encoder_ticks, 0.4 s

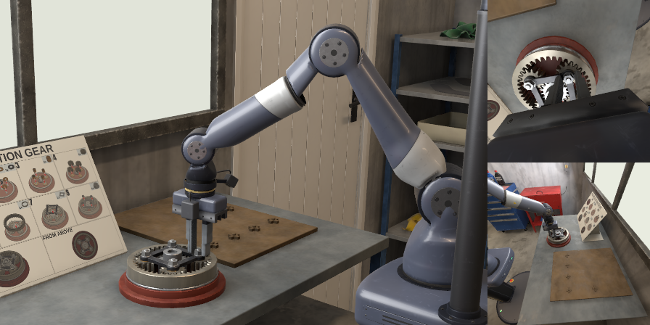R joints -30 45 78 0 57 114, 494 253 85, 0 0 -100, -99 -10 0, 25. Torso joints 542. Base. Camera -532 1414 673, 60 -76 -25, -78 -62 2
1705,2555,2941,2049,2692,3348,25,542,0,0,2048

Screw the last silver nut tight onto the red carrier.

1701,2498,2926,2048,2764,3352,60,542,0,0,2048
